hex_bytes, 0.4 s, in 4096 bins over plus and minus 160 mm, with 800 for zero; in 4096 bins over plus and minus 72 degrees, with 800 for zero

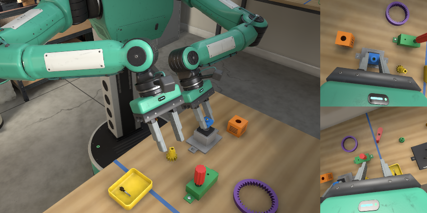R 25 438 428, 32 86 -39, -78 1 -62, 42. L 147 547 618, 37 86 -34, -69 1 -73, 29. Base. Camera 630, 0 62 79, 100 0 0

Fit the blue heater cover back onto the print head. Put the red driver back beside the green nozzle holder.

7FE7FD7FA8008008009EA7AC80687F7FD7F77FDD2C800800800
